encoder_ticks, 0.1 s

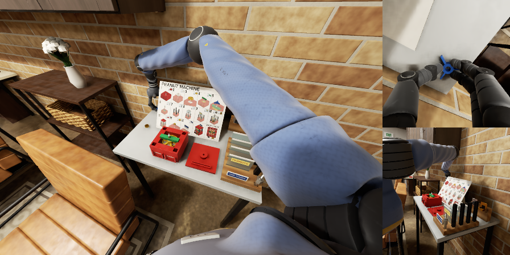R joints 104 4 -130 54 -66 33 63, 1005 -50 -6, 0 -1 -100, 18 98 -1, 15, tips 0 -19 176, 15 19 178, -15 19 177. Torso joints 602. Base. Head -19 43. Camera 136 -29 574, 68 -23 -69, -32 -95 0
3229,2091,573,2659,1302,2425,2763,15,0,-19,176,15,19,178,-15,19,177,602,0,0,2048,1836,2542

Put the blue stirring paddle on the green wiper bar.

3230,2092,574,2662,1301,2424,2764,0,0,-12,173,15,13,176,-15,13,176,602,0,0,2048,1836,2542
